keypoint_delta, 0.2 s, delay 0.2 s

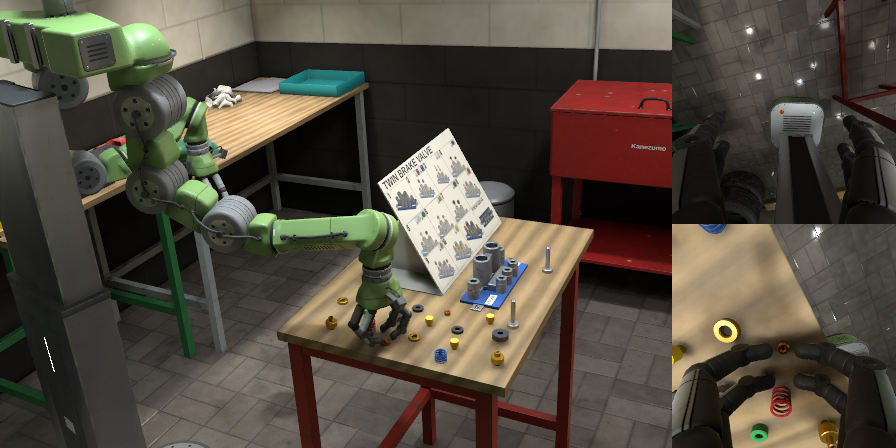R 21 876 1335, 0 100 0, -85 -1 -52, 20, tips 19 -18 131, 18 18 131, -18 17 131, -18 -18 131. L -418 755 1870, 0 100 0, 71 0 -70, 126, tips 18 74 147, 18 -74 147, -18 -74 147, -18 74 147. Base. Camera 882, -4 41 91, 100 9 0

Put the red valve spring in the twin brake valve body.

R495469538503500496500500501t500500500i500500500m500500500r500500500 L500500500518499522482499477 B500500500
